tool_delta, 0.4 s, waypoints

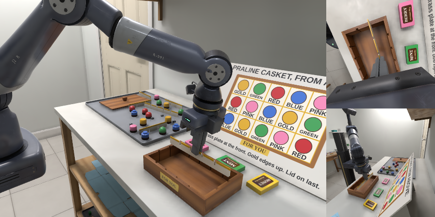R 91 308 535, -10 99 13, 78 0 62, 1. Base. Camera 393, 0 34 94, 100 -1 0

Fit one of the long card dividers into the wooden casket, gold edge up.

R499499509500500500499 B500500500
